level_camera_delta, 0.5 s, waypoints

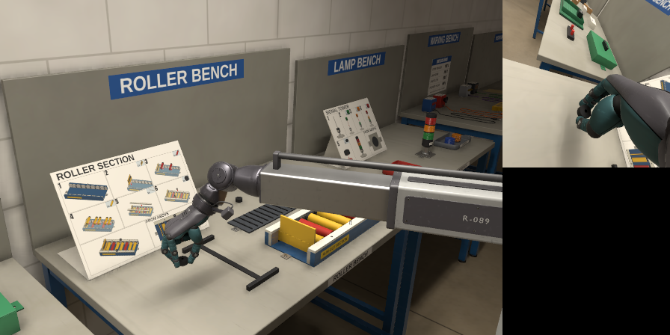R -161 597 937, -1 100 0, -96 -1 -29, 19, tips 15 29 122, 24 62 123, 6 64 123, -8 29 69, -16 30 60. Base. Camera 704, 0 35 94, 100 -1 0

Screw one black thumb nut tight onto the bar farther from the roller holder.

R614478571500500500485t502511497i499495499m500495498r500500495l500501498 B500500500
